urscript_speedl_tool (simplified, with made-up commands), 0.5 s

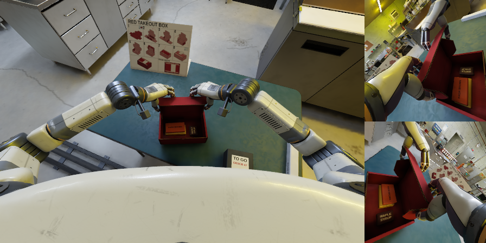R 77 521 377, -21 97 15, -78 -26 57, 67, tips 15 6 124, 20 89 125, 4 88 125, -13 85 122, -28 86 109. L -75 519 371, 20 97 16, -74 26 -62, 74, tips 14 -1 124, 20 -89 125, 4 -91 125, -13 -85 121, -27 -87 109. Base. Head 0 62. Camera 1473, 0 88 47, 100 0 0

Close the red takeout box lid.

right: speedl(in_tool([0.026, -0.039, 0.023, 0.00, -0.02, 0.09]), a=5)
right: rq_move(169)
right: set_thumb([0.004, 0.046, -0.005])
right: set_index([0.000, -0.026, -0.001])
right: set_middle([0.000, -0.012, -0.002])
right: set_ring([0.000, 0.000, 0.000])
right: set_little([0.000, 0.000, 0.000])
left: speedl(in_tool([0.027, 0.033, 0.026, 0.00, -0.01, -0.06]), a=5)
left: rq_move(103)
left: set_thumb([0.000, -0.005, 0.002])
left: set_index([0.000, 0.005, 0.002])
left: set_middle([0.000, 0.004, 0.000])
left: set_ring([0.000, 0.000, 0.000])
left: set_little([0.000, 0.002, 0.000])
set_base([0.000, 0.000, 0.000])
set_head([0.00, 0.00])
